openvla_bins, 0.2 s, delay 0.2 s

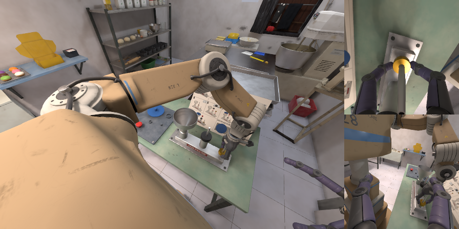R 309 192 287, -91 -18 37, 36 -78 51, 126, tips 0 -74 146, 0 74 147. L 267 196 605, 0 68 73, -26 71 -66, 33, tips 0 25 145, 0 -25 146. Base. Head 54 47. Camera 1437, 0 -69 -73

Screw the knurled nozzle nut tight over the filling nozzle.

128 128 128 128 128 128 255 128 128 128 128 128 128 128 128 128 128 88 85 104 128 132 128 128 123 128 128 128 128 128 128
